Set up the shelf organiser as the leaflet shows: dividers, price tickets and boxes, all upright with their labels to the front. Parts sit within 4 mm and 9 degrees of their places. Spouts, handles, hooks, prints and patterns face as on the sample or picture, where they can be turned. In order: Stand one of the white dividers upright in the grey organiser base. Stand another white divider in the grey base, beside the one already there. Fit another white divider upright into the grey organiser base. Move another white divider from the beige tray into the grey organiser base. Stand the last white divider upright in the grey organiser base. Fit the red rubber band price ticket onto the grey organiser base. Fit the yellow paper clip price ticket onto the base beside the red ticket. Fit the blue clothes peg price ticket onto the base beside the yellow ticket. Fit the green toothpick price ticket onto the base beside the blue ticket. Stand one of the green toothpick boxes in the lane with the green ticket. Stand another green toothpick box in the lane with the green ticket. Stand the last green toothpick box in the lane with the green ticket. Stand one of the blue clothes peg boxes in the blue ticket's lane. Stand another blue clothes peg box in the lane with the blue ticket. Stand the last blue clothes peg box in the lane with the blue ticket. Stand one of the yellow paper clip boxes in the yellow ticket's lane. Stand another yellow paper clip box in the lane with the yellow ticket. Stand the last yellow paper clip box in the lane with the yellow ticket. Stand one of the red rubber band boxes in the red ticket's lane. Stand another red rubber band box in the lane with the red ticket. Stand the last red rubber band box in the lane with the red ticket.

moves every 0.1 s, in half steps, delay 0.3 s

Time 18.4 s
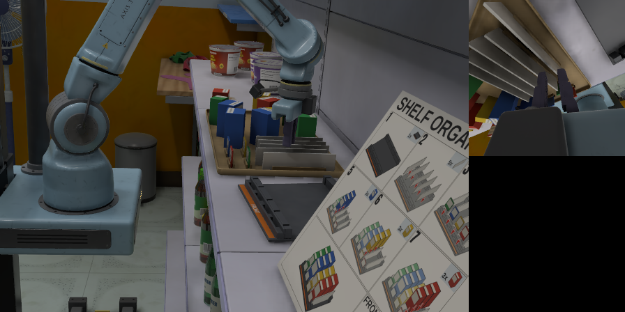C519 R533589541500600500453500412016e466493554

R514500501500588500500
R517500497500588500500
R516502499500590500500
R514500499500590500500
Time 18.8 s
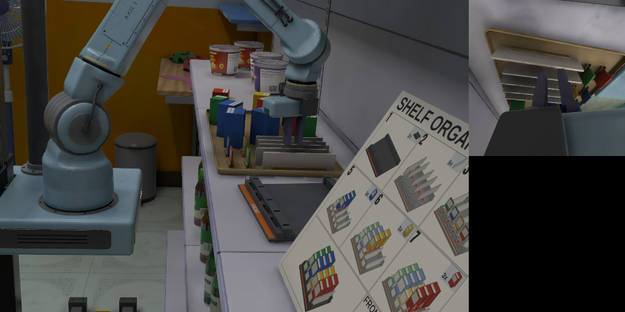C519 R536589541500600500409500460016e469496560

R514500499498590500500
R515500497498588500500
R514500499500588500500
R515502497500590500500
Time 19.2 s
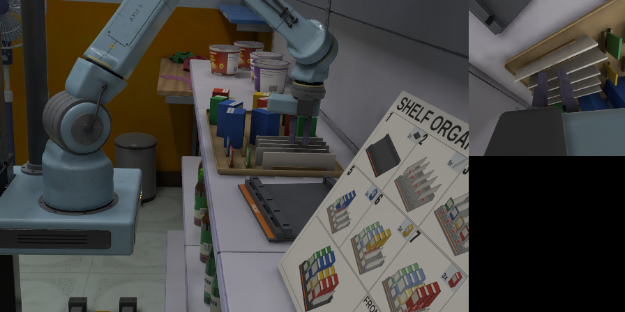C519 R540589541500600500403500526016e472500567

R514502499500588500500
R514504499500584500500e522536543
R513506498500578500500
R508504500498556500500
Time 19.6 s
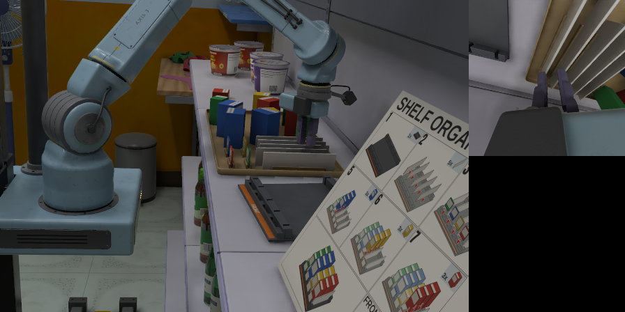C519 R543589540500600500440500580016e477505575

R504500499498536498500
R502500498500516498500
R502502500500504500500
R500500500
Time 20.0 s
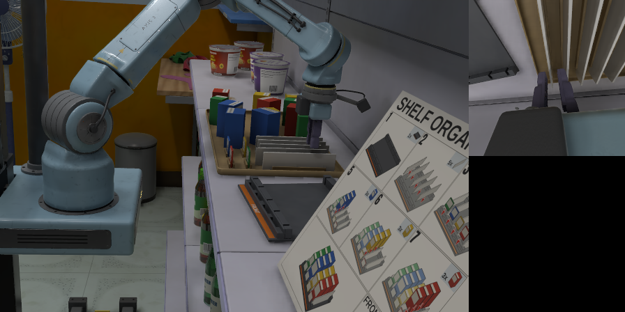C519 R545590540500600500486500599016e481512583

hold
R500502500
R500514500
R502526500
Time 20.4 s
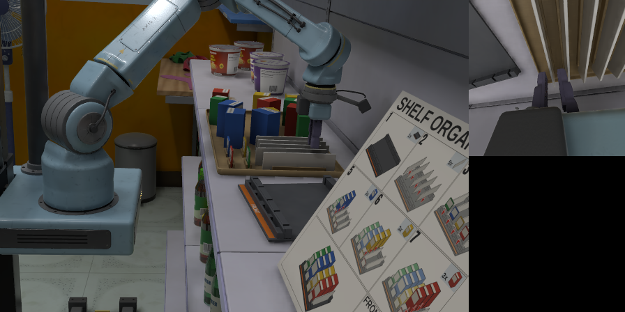C519 R546590540500600499490501600016e481513584

R502532502
R501530504502500500500
R499518504
hold
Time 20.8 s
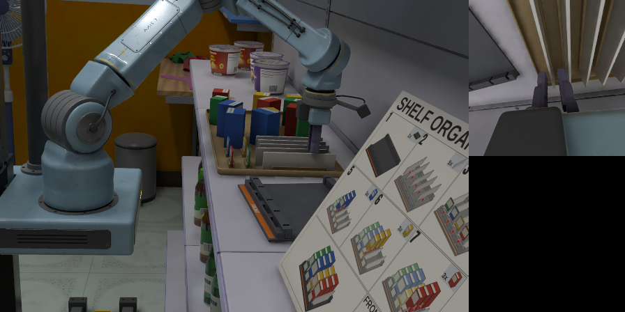C519 R546594540500600499490501600016e482515584

hold
R500500500500498500484
hold
R500500500500500500500
